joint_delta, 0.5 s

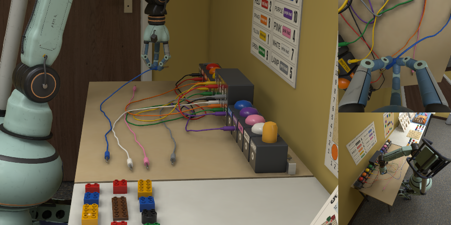R joints -9 -3 104 -2 65 -110, 419 60 864, 0 0 -100, -51 86 0, 7, tips 0 -14 146, 7 8 143, -4 8 142. Torso joints 26. Base. Camera -372 -1710 1292, 41 86 -29, 90 -43 1

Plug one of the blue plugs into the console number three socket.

R682515464543528503517t500528482i472480474m523481477
